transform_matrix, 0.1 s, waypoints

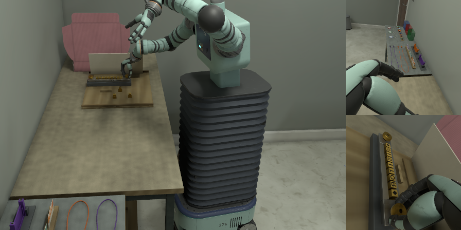R 414 -334 61, 1 1 -100, 64 -77 0, 18, tips 13 23 105, 18 53 106, 4 55 105. L 485 235 457, 76 -17 -63, -2 -97 24, 81, tips 13 10 103, 18 -89 104, 3 -89 105. Base. Camera 717 1663 860, -24 -85 -46, -96 26 2
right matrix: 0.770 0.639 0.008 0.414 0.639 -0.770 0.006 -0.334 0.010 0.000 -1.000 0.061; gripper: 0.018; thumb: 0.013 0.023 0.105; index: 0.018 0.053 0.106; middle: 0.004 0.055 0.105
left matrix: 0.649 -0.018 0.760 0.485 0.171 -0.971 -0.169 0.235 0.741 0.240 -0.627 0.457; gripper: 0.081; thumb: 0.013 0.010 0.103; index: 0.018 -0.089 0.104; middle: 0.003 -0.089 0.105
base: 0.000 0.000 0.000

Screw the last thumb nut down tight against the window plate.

right matrix: 0.829 0.560 0.001 0.412 0.560 -0.829 0.000 -0.334 0.001 0.001 -1.000 0.062; gripper: 0.021; thumb: 0.014 0.022 0.104; index: 0.018 0.055 0.106; middle: 0.004 0.056 0.105
left matrix: 0.648 -0.019 0.761 0.484 0.171 -0.971 -0.170 0.234 0.742 0.240 -0.626 0.458
